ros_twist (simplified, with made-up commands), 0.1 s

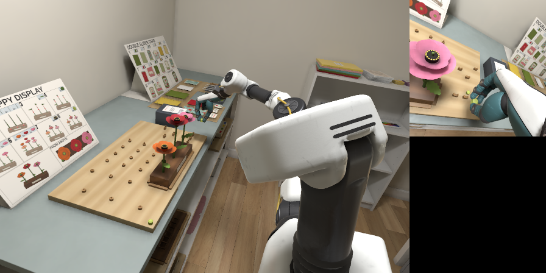R 516 -669 153, 4 6 -100, 98 -17 3, 5, tips 15 36 124, 24 56 126, 5 56 125, -10 43 56, -22 42 51. Base. Camera 150 252 618, 31 -82 -49, -91 -41 11

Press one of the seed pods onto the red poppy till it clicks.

twist: {linear: {x: -0.025, y: 0.153, z: 0.197}, angular: {x: 0.09, y: -0.02, z: 0.54}}
gripper: {position: 0.000}
thumb: {thumb_x: 0.000, thumb_y: 0.000, thumb_z: 0.000}
index: {index_x: 0.000, index_y: 0.000, index_z: 0.000}
middle: {middle_x: 0.000, middle_y: 0.000, middle_z: 0.000}
ring: {ring_x: 0.000, ring_y: 0.000, ring_z: 0.000}
little: {little_x: 0.000, little_y: 0.000, little_z: 0.000}
cmd_vel: {linear: {x: 0.000, y: 0.000}, angular: {z: 0.00}}
